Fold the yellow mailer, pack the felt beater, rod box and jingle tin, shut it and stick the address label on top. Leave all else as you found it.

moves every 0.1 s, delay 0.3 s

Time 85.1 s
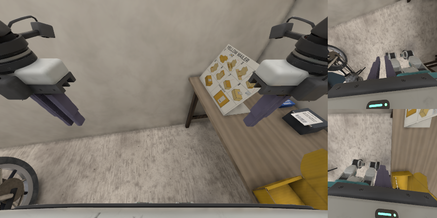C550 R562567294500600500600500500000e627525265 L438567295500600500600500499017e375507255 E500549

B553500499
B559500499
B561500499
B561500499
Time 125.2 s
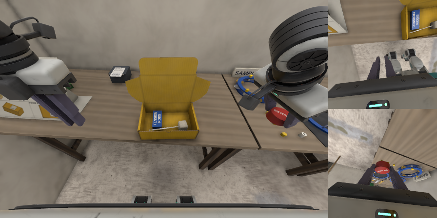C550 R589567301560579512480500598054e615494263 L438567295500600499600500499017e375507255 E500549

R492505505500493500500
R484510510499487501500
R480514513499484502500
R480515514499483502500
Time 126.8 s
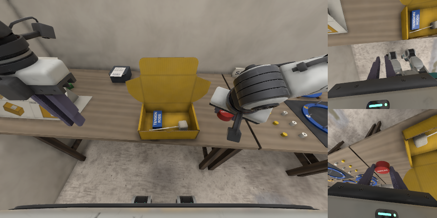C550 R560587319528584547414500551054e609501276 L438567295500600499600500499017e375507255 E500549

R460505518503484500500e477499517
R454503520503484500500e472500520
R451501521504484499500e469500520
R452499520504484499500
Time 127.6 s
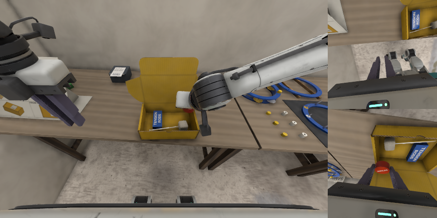C550 R524591335503580560400500505054e589502290 L438567295500600499600500499017e375507255 E500549

R500499500
hold
hold
hold
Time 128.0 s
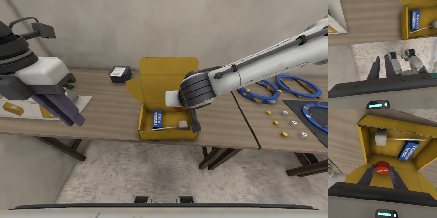C550 R519591337499579562400500499054e586503291 L438567295500600499600500499017e375507255 E500549

R501512498500500500490
R501526497
R500533498
R500534499
R500530500
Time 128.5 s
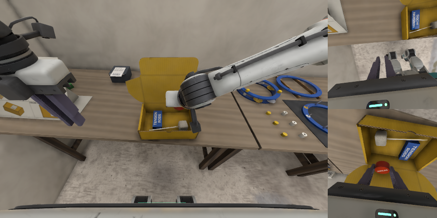C550 R519595336499579562400500499054e585506293 L438567295500600500600500499017e375507255 E500549

R500524500e494513506
R500518500
R500515499500500500514
R500510499
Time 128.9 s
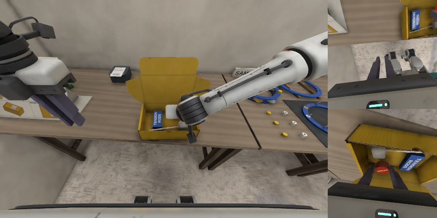C550 R519608336499579562400500499054e581515297 L438567295500600499600500499017e375508255 E500549

R500504500
R500501500
hold
hold
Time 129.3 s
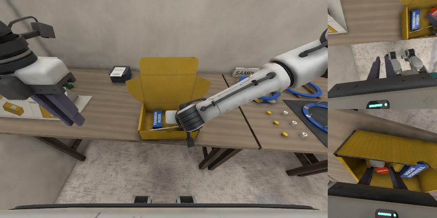C550 R519614336499579562400500499054e580517298 L438567295500600499600500499017e375507255 E500549

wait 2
R500482500
R501464498
R504454492
R508453488500501500503
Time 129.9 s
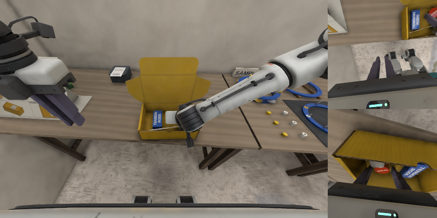C550 R519613336500579561400500499068e581515297 L438567295500600499600500499017e375507255 E500549

R513463489500504502500
R517476492499509503500
R518487496498514505500e509491491
R516493498499516506500
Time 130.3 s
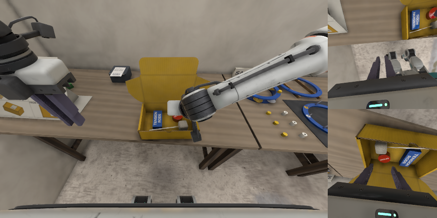C550 R521594332499579562400499500068e589504290 L438567295500600499600500499017e375507255 E500549

R517496499499517506500
R517498500498518506500
R518498501499518506500
R518498500499517506500
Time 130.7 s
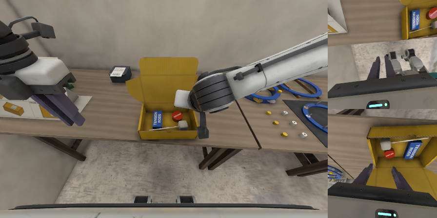C550 R529588330506580560403491521071e593502287 L438567295500600499600500499017e375507255 E500549

R518498499498517506500
R518497500499517506500
R518498500499517505500
R518498499499517505500
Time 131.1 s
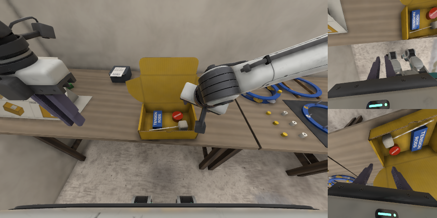C550 R537587330513582555413483546071e597503286 L438567295500600499600500499017e375507255 E500549

R518498499499517506500
R517498499498518506500e509500494
R517498500498518506500e508499494
R517497500499517506500
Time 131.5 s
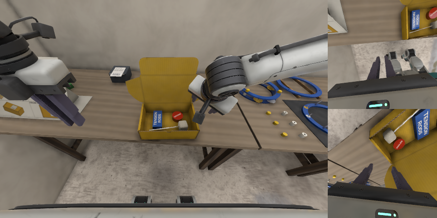C550 R545586330520585549430477567071e602504283 L438567295500600499600500499017e375507255 E500549

R517498499499517506500
R517498499499517506500
R517498499499517506500
R517497499499517506500
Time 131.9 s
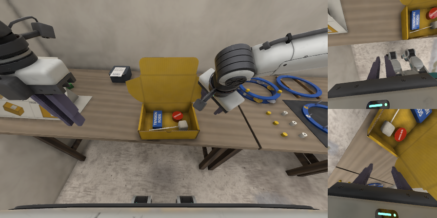C550 R551585330523587543450473582071e605504281 L438567295500600500600500499017e375507255 E500549

R516496499499517506500
R515495499498517506500
R512495499498517506500
R508496499499517506500e504498495
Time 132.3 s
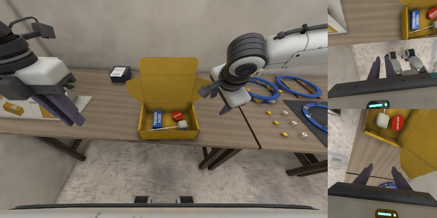C550 R560584329525591534479471593071e611506277 L438567295500600499600500499017e375507255 E500549

R506497499499517506500
R505497499499517507500
R505497498499517507500
R505497498499516507500
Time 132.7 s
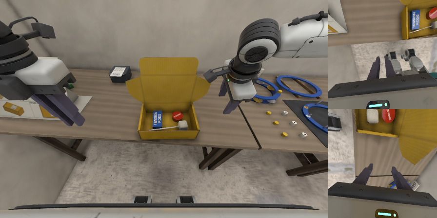C550 R564582329523594525507472596071e613506275 L438567295500600499600500499017e375507255 E500549

R504497499499516507500
R504496499499517507500
R503496499498517507500
R503496499498517507500e504499495
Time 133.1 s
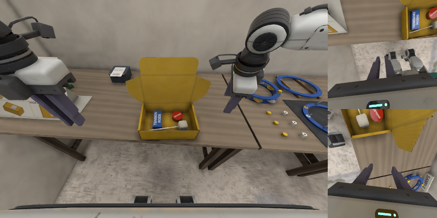C550 R567581328518597518534476591071e616508273 L438567295500600499600500499017e375507255 E500549

R504495499499517507500
R504495499499516507500
R503495499499516507500
R503495500499517506500
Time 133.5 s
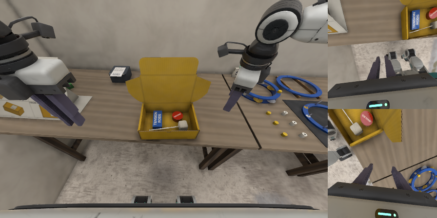C550 R568579328513598512556483581071e617508271 L438567295500600499600500499017e375507255 E500549

R503495500499517506500
R502495500499517507500
R502495501499517507500
R501494501499516507500e504499494
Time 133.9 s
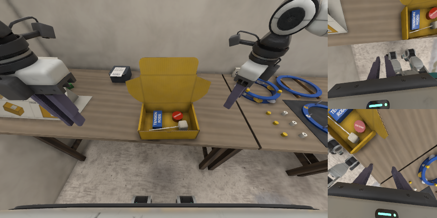C550 R570577327504600509578492562071e620510268 L438567295500600499600500499017e375507255 E500549

R501494501498516507500
R501494501498517507500 L500501501500499500540
R500495501497516508500 L502503506498494497540
R500494502496516508500 L504504512496488494540
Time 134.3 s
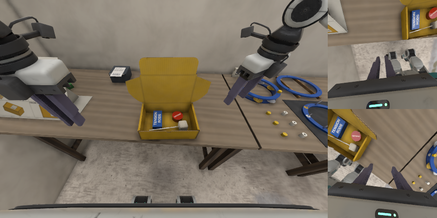C550 R570575328496600507591500543071e622510266 L438567295500600499600500499017e375507255 E500549

R499494502495516508500 L506505515495485492540
R499493503495515508500 L506506515495484492540
R499493503495515508500 L506506515495484492524
R498493503495516508500 L506505516495485492500
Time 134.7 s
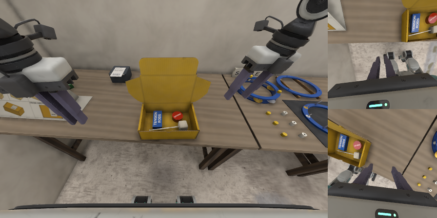C550 R570572328485599504598515515071e624512264 L439569298506600496599494512025e375509257 E500549

R497493504495516508500e501499498 L506505516495485492500
R497493504495515508500e501499497 L506506516495484493500
R498493504495515508500e502501497 L506505516495484492500
R498493504495516508500 L506505517495484492500
